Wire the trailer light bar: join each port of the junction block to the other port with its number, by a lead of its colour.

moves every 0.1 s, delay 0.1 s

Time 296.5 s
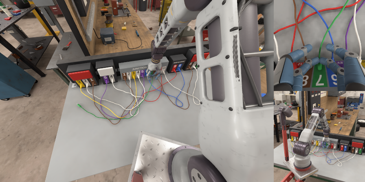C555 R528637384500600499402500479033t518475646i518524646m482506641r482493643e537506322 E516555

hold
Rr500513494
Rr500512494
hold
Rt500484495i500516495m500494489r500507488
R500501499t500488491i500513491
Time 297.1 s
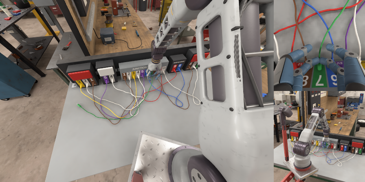C555 R528637384500600499402500478033t518475646i518524646m482506641r482493642e537505322 E516555

Rt500495487i500507487
R500499501t500505489i500497489
R500496500t500507493i500492493
R500494499i500490497m500496497r500505496
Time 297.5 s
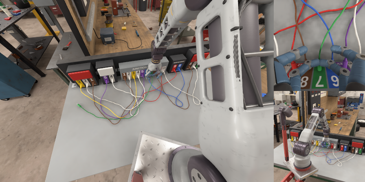C555 R528637384500600499402500478049t518467634i518533634m482505633r482494634e537506322 E516555

R500490497t500503498i500491498
R499487496t500505499i500494499
R495485494t500506500i500495500m500497498
R490484492r500504497
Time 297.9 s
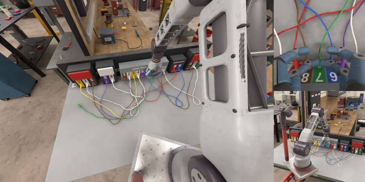C555 R528633382500600499402500478031t518475630i518522630m482506633r482494634e537502319 E516555

R484485490500499500500t500505500i500499500m500503498r500498497
R479488488500497500500t500505500i500497500m500513498r500488497
R472492486500495500500t500503500i500499500m500514499r500487498
R468495485500495500500
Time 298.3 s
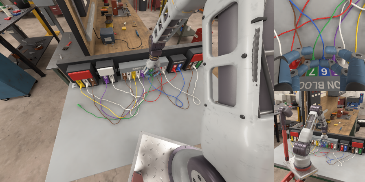C555 R521627378500600499403500475022t518481631i518519631m482512631r482488631e533497314 E516555

R463498485500494500500m500505500
R460501484500493501500
R455502483500492501500m500500499
R452501481500492501500m500499500
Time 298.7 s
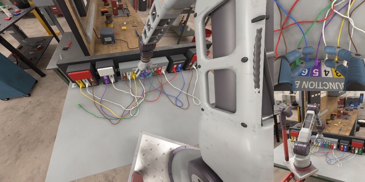C555 R507627372500600499405500468021t518481631i518519631m482520631r482481631e526496311 E516555

R449501480500492500500
R447501479500492500500
R445502479500491500500
R445501479500491501500
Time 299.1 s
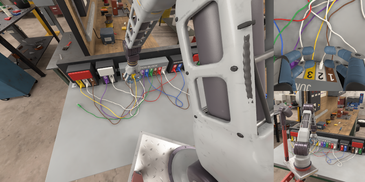C555 R487627364500600500410500457021t518481631i518519631m482519631r482480631e515496307 E516555

R445501480500491501500
R444500480500491501500
R444501480500491501500
R445501480500491501500
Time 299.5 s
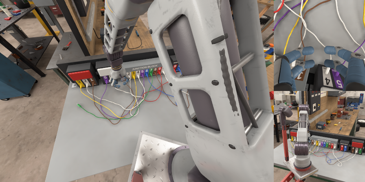C555 R464627356500600500416500446021t518481631i518519631m482519631r482480631e503499302 E516555

R445501480500491501500
R444501480501491501500
R444501479501491501500
R445502479500491500500
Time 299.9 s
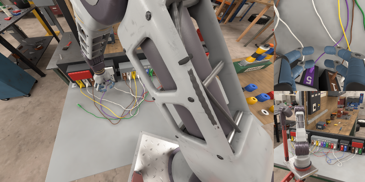C555 R439628346499600501424500435021t518481631i518519631m482519631r482480631e489504296 E516555

R445503479500491500500
R445504480500491501500
R445504480500491501500
R447505480500491501500
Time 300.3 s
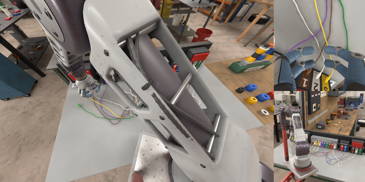C555 R419628339499600501432500427021t518481631i518519631m482519631r482480631e480510293 E516555

R451505481500492501500
R458505484500493501500
R466504488500495501500
R474503490501496501500
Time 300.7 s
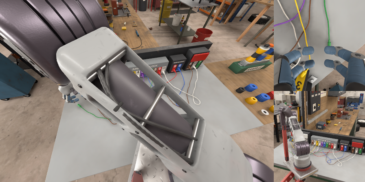C555 R398631330499600501442500419021t518481631i518519631m482519631r482480631e467522288 E516555

R483501494501497501500
R492501497
hold
hold
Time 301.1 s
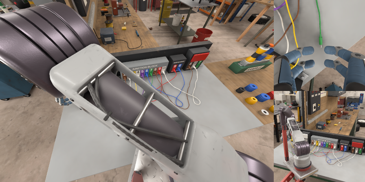C555 R392631328498600501445500417021t518481631i518519631m482519631r482480631e465524287 E516555

hold
R506507495
R512514490
R516519486500499499500
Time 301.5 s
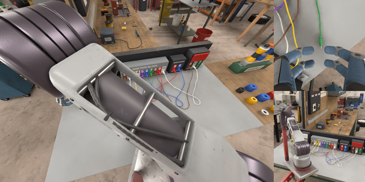C555 R393633327498600501444500417021t518481631i518519631m482519631r482480631e465524287 E516555

R516520486
R513521488499499500500
R510520491
R507520495500499500500
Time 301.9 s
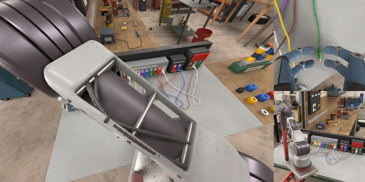C555 R399642321498600501445499416021t518481631i518519631m482519631r482480631e466522286 E516555

R504518497
R501516499
R500513499
R500510500
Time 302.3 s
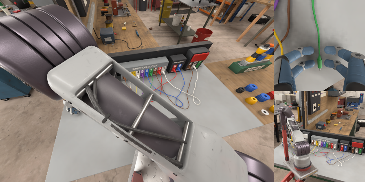C555 R400648321498600501446500416021t518481631i518519631m482519631r482480631e465525286 E516555

R500507500
R500504500
hold
R500501500
Ri500501500
Rt500499500
Rt500503500i500497500m500496500r500504500
Rt500505500i500495500m500495500r500505500
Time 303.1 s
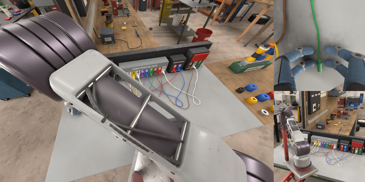C555 R400651321498600501446500416021t518481630i518519630m482518631r482481631e464527287 E516555

Rm500495500r500505500
Rt500503500i500495500m500495500r500505500
Rt500502500i500495500m500495500r500505500
Rt500503500m500495500r500505500
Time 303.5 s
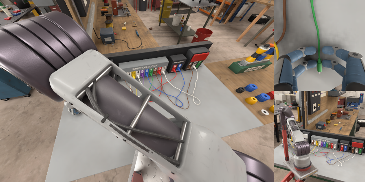C555 R400651321498600501446500416011t518486630i518513630m482513631r482486631e464527287 E516555

Ri500495501m500500499r500500499
Rt500504500i500495500m500501499r500500499
Rt500504500i500495500
Rt500504500i500495500
